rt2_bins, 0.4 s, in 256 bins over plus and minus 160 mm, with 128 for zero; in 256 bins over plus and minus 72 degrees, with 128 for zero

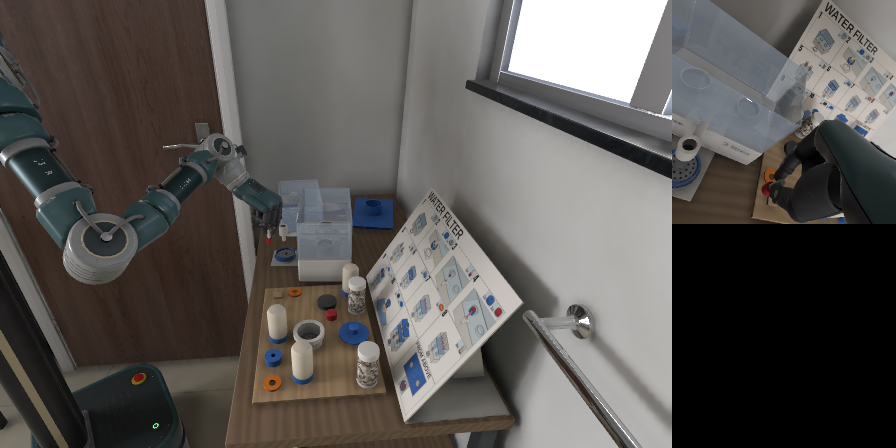R 496 -295 160, 0 0 -100, 68 -73 1, 0, tips 15 38 124, 17 55 125, 7 45 63, -10 43 56, -22 42 51. Base. Camera 138 -1043 628, 53 70 -49, 80 -60 0

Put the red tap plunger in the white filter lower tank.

0 181 176 134 129 129 133 255 128 123 130 127 133 130 128 128 129 128 127 129 129 128 130 128 128 128
